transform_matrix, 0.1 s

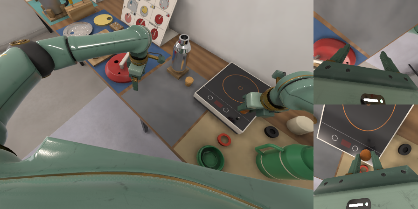R 409 -288 123, 25 1 -97, 4 -100 0, 31. L 486 162 107, 0 11 -99, -100 6 0, 90. Base. Camera 119 12 587, 47 9 -88, 18 -98 0
right matrix: 0.966 0.044 0.254 0.409 0.043 -0.999 0.009 -0.288 0.254 0.002 -0.967 0.123; gripper: 0.031
left matrix: -0.057 -0.998 0.004 0.486 -0.992 0.057 0.109 0.162 -0.109 0.002 -0.994 0.107; gripper: 0.090
base: 0.000 0.000 0.000

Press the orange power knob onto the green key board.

right matrix: 0.967 0.044 0.249 0.405 0.043 -0.999 0.008 -0.289 0.250 0.002 -0.968 0.120; gripper: 0.000
left matrix: -0.057 -0.998 0.004 0.486 -0.992 0.057 0.109 0.162 -0.109 0.002 -0.994 0.106
